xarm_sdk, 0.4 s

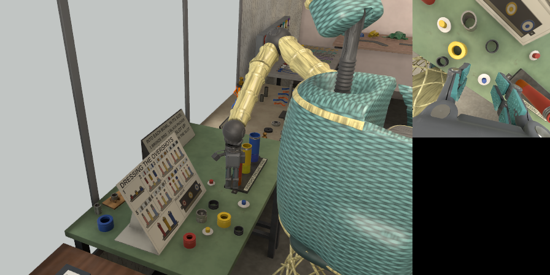R 457 -97 155, 1 -1 -100, 55 -83 1, 56. Base. Camera -238 1031 1064, 52 -71 -47, -81 -59 0
arm.set_servo_cartesian([457.2, -97.0, 154.7, 179.3, -0.1, 33.6])
arm.set_gripper_position(422)
base.move(0.0, 0.0, 0.0)

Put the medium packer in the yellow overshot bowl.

arm.set_servo_cartesian([395.7, -28.8, 106.9, 179.4, -0.6, 29.6])
base.move(0.1, 0.0, 0.0)
